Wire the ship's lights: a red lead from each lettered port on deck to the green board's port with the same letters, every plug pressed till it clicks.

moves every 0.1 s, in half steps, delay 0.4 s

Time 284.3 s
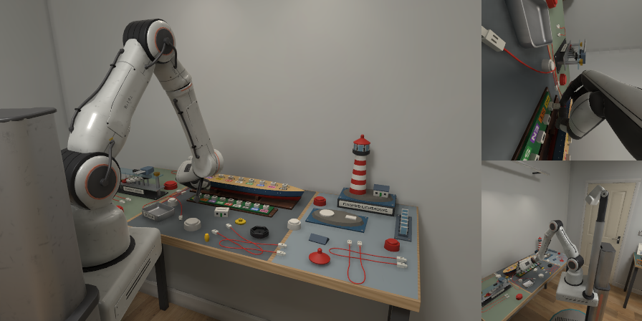C517 R455622564526568569411489544000t521557653i527580658m509564589r486561579l469559572e444488467

hold
hold
hold
R500524498
R502526500
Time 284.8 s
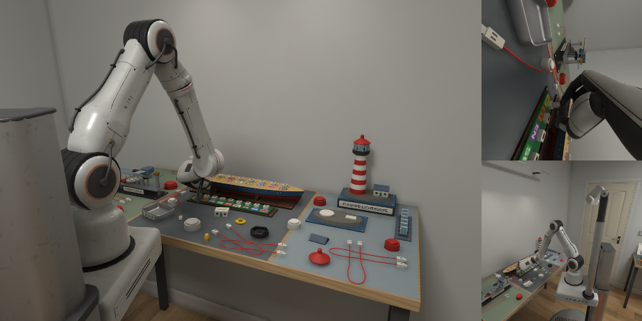C517 R456622565526568569411489545000t523558652i527578656m509564589r486561579l469559572e445488467

hold
R500528498
hold
hold
R500514498t503512495i502485493m500500502r500500501l500500501
R500502498t502503498i500495497m500499507r500499502l501500504
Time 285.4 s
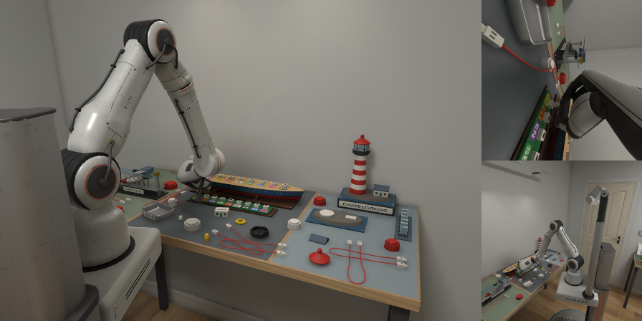C517 R456622565526568568411489545000t524559652i527577655m509564589r486561579l469559572e445488467

R498502498t500492502i498506501m500499508r500497507l501497510
Rt500488503i498510502m500499507r500496512l501498506
R500500498t500488503i498511503m500497507l500499503
Rt500494501i499508502m500498506r500499506l500500502
R498496498t500499500i500503500m500499505r500500503
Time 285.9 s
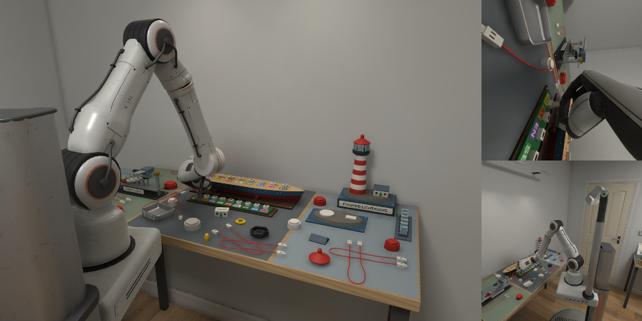C517 R457622565526569568411490545000t524559652i527576655m509563592r486561581l469559573e444487466

R494494494i500499500m500501503l500500502
R493494490m500501502l501500502
R493494490i500498500m500501502
Rl501499501
Rl500499501
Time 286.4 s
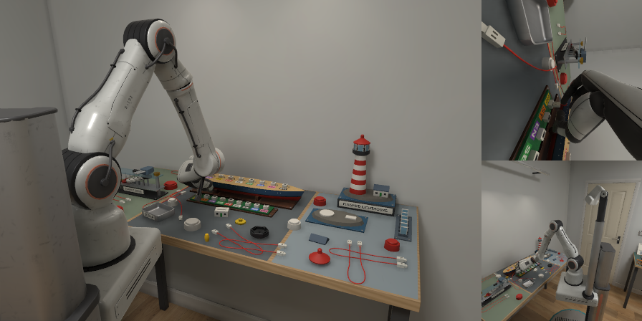C517 R456622565526568568411490544007t524547655i525588657m509560603r486557593l469557581e444487466

Rl500499501
hold
Rt500502500i500496500
Rt500505500i501494500
Ri501494500
Rt500504500i501494499
